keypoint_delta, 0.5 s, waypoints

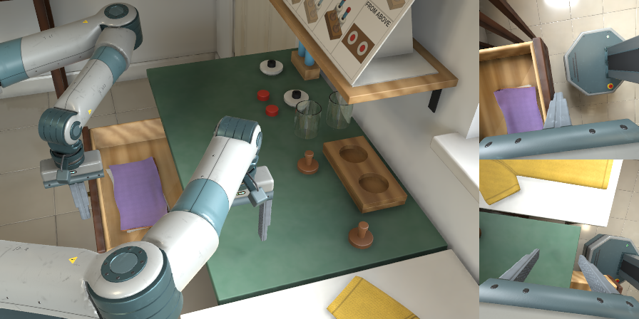R 4 847 725, 0 100 0, -96 0 -28, 100. L -356 959 898, 2 100 0, -96 2 -29, 0. Base. Camera 1720, 1 66 75, 100 -1 0

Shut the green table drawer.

R499500500501499500501500500 L521508506535499511534493511 B500500500
